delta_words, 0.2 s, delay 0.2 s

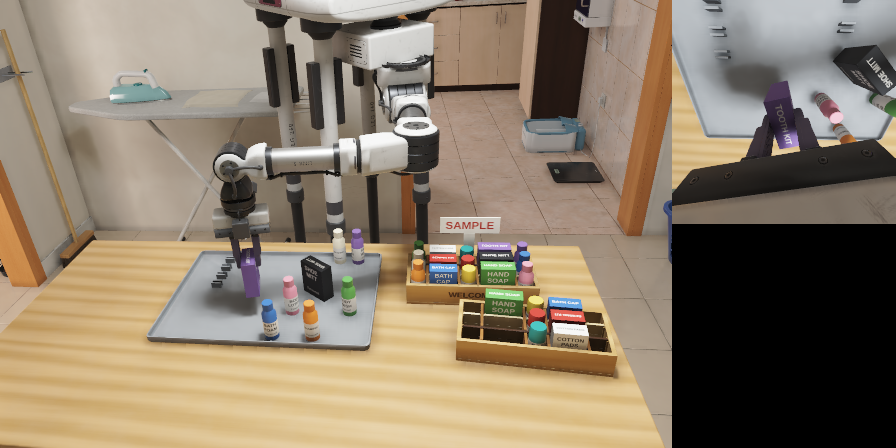R -233 632 1002, 0 100 -1, 99 1 10, 28. Base. Camera 759, -4 49 87, 100 7 0

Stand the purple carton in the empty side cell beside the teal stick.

R right 73 up 49 near 29 ccw 10 close 8 B500500500
